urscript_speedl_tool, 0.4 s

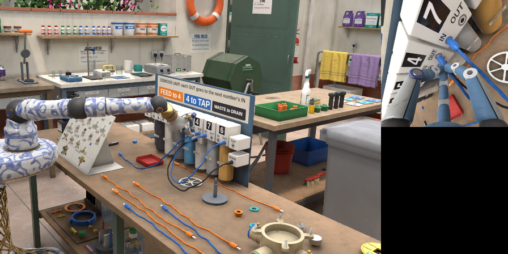R 22 527 1847, 57 62 53, -45 78 -43, 0, tips 0 -8 145, 10 2 146, -6 1 148. Base. Camera 741, 1 26 97, 100 -4 0

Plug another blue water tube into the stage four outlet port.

speedl(in_tool([0.006, 0.000, 0.007, 0.43, 0.10, 0.07]), a=5)
rq_move(218)
set_thumb([0.000, -0.033, 0.008])
set_index([0.037, 0.022, 0.011])
set_middle([-0.053, 0.030, 0.011])
set_base([0.000, 0.000, -0.002])
